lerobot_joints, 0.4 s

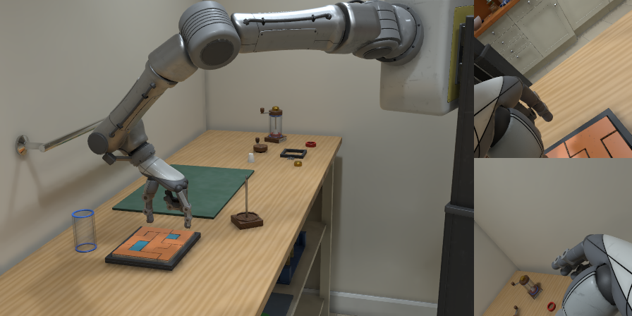R joints -30 33 77 135 -93 79 -115, 293 -483 403, 70 54 -47, 57 -82 -10, 104, tips 9 -10 133, 25 112 135, 7 113 135, -11 113 131. L joints 67 79 -114 69 -53 80 8, 431 553 86, 2 0 -100, 93 36 2, 52, tips 11 -5 134, 16 -98 136, 7 -47 80, -11 -43 71. Torso joints 822. Base. Camera -468 1495 600, 57 -77 -27, -81 -59 -1
{"right_j1.pos": -30.2, "right_j2.pos": 33.1, "right_j3.pos": 77.2, "right_j4.pos": 135.1, "right_j5.pos": -93.0, "right_j6.pos": 79.0, "right_j7.pos": -115.4, "right_grip.pos": 100, "right_thumb_x.pos": 8.8, "right_thumb_y.pos": -10.0, "right_thumb_z.pos": 133.1, "right_index_x.pos": 24.9, "right_index_y.pos": 112.2, "right_index_z.pos": 134.9, "right_middle_x.pos": 6.5, "right_middle_y.pos": 112.7, "right_middle_z.pos": 135.3, "right_ring_x.pos": -11.4, "right_ring_y.pos": 113.1, "right_ring_z.pos": 131.3, "left_j1.pos": 66.9, "left_j2.pos": 78.7, "left_j3.pos": -113.8, "left_j4.pos": 69.1, "left_j5.pos": -52.7, "left_j6.pos": 80.4, "left_j7.pos": 7.7, "left_grip.pos": 50, "left_thumb_x.pos": 11.0, "left_thumb_y.pos": -4.5, "left_thumb_z.pos": 134.1, "left_index_x.pos": 16.3, "left_index_y.pos": -97.7, "left_index_z.pos": 135.6, "left_middle_x.pos": 6.6, "left_middle_y.pos": -47.4, "left_middle_z.pos": 79.7, "left_ring_x.pos": -10.7, "left_ring_y.pos": -43.2, "left_ring_z.pos": 71.1, "t1.pos": 821.7, "forward.pos": 0.0, "left.pos": 0.0, "turn_left.pos": 0.0}

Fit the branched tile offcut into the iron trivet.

{"right_j1.pos": -30.1, "right_j2.pos": 33.5, "right_j3.pos": 77.2, "right_j4.pos": 135.0, "right_j5.pos": -93.1, "right_j6.pos": 79.1, "right_j7.pos": -115.0, "right_grip.pos": 100, "right_thumb_x.pos": 8.8, "right_thumb_y.pos": -9.9, "right_thumb_z.pos": 133.1, "right_index_x.pos": 24.9, "right_index_y.pos": 112.2, "right_index_z.pos": 134.9, "right_middle_x.pos": 6.5, "right_middle_y.pos": 112.7, "right_middle_z.pos": 135.4, "right_ring_x.pos": -11.4, "right_ring_y.pos": 113.0, "right_ring_z.pos": 131.4, "left_j1.pos": 71.4, "left_j2.pos": 88.5, "left_j3.pos": -116.5, "left_j4.pos": 84.2, "left_j5.pos": -56.2, "left_j6.pos": 78.0, "left_j7.pos": 12.7, "left_grip.pos": 58, "left_thumb_x.pos": 10.6, "left_thumb_y.pos": 1.1, "left_thumb_z.pos": 134.0, "left_index_x.pos": 16.3, "left_index_y.pos": -103.1, "left_index_z.pos": 135.6, "left_middle_x.pos": 6.6, "left_middle_y.pos": -47.6, "left_middle_z.pos": 79.3, "left_ring_x.pos": -10.7, "left_ring_y.pos": -43.2, "left_ring_z.pos": 71.2, "t1.pos": 820.0, "forward.pos": 0.0, "left.pos": 0.2, "turn_left.pos": 0.0}
